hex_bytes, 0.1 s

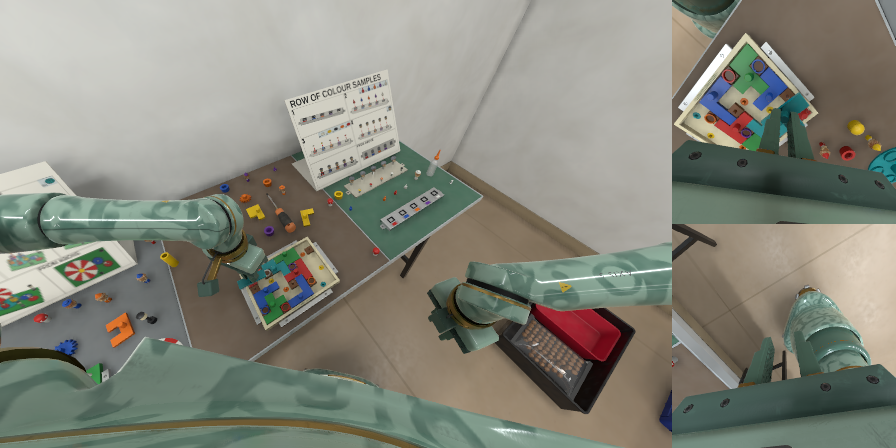R 218 505 110, 1 100 0, 33 0 -94, 28. L -203 495 219, -2 100 -1, -93 -1 36, 11. Base. Camera 584, 0 80 60, 100 0 0

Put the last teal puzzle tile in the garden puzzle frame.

800800800800800800BF376D6BB8017F68077DCFFF800800800
